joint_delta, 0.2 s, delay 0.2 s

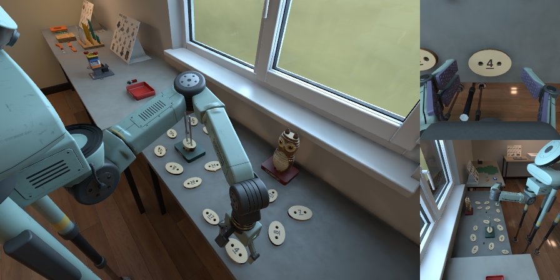R joints -6 105 97 126 82 75 71, 441 -322 54, 0 0 -100, -15 -99 0, 98. Torso joints 608. Base. Camera 186 -438 697, 55 51 -66, 68 -73 1

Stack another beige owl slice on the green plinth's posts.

R515472552497552475485480 B500500500
